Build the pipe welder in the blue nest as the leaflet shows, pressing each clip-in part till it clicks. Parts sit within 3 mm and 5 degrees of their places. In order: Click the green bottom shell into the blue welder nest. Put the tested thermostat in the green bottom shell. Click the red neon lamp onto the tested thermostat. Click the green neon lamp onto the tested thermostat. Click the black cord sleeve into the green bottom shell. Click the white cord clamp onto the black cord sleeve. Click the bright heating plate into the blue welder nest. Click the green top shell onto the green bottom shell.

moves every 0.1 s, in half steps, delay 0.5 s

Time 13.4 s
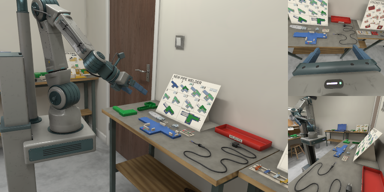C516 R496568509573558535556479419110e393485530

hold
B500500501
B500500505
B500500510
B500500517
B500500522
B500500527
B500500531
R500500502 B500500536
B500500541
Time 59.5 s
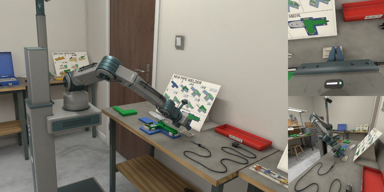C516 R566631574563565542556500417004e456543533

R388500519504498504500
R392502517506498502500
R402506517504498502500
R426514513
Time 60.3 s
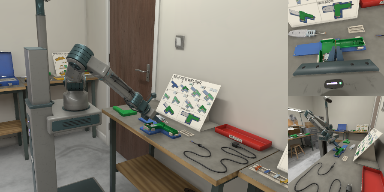C516 R521628582560565546556506418004e425534521

hold
hold
hold
hold
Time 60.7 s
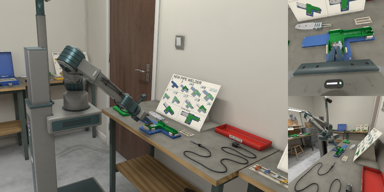C516 R513631584559565547557507418004e421536520

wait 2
R500504498
R500506498500498500500
R500510500
R500510500
R500508500
hold
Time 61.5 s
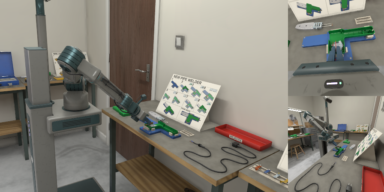C516 R513631584559565547557508418004e421536520

R500502500
R502500498
hold
R500500500
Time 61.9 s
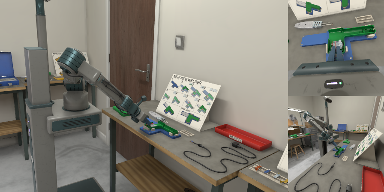C516 R513633584559565548557508418004e422538519

hold
hold
hold
hold
hold
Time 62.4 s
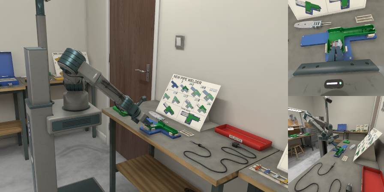C516 R513633583559565547557508418004e422538519

R500500500500500500510
R500500500500500500506
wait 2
R500498500
R500496500498500498500
R500494496496500496500
R500496492492502494500
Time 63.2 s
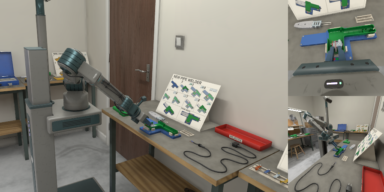C516 R513633583559565547557508418010e422538519

R500500490492502494500
R500502492494500496500
R500504494496500498500
R500506498
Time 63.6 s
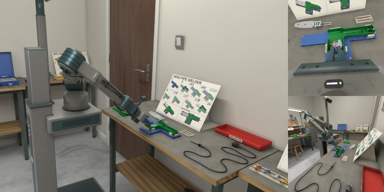C516 R513633583560565547557506418010e422538519

hold
hold
hold
hold
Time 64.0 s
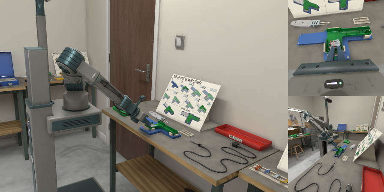C516 R513633581562566543557500418010e421538519

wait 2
R504490498500502500500
R510478494500506500504
R528478484500518500500
R546486473500530498505e522484514
R558494465500536498500
R558496461500538498505
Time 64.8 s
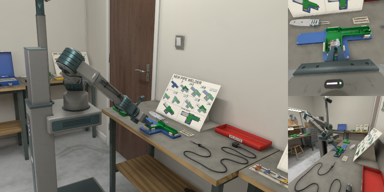C516 R513633581562565543557500418010e421538519

R558498461500540500500
R558500461500540500505
R558502463500538498500
R558500461500538498505
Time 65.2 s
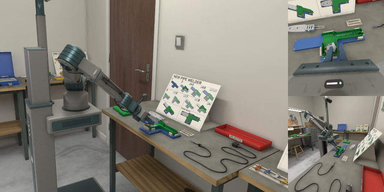C516 R520630577568565533544500410019e425534522

R556500461498540498500
R556500461498540500505
R556500463498538500500
R556500461498538498504
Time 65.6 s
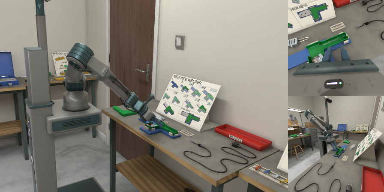C516 R532629569575564513517500401029e434534525

R554500461498540498500
R554500461500540498505
R554500463500538500500
R552500463498538500505
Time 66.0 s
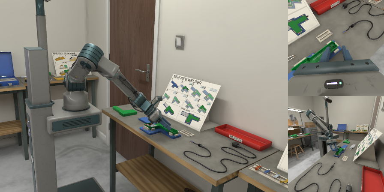C516 R542629562577564494493500400039e442534529

R552500463498540500500
R552500463498540498505
R552502463498538498500
R550504463498538498505
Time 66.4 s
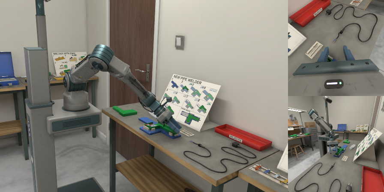C516 R555629552572563471462500407048e456536537

R550508465498538500500
R546516467498536500500
R532522476498526500500e538552524
R518524486498514498500
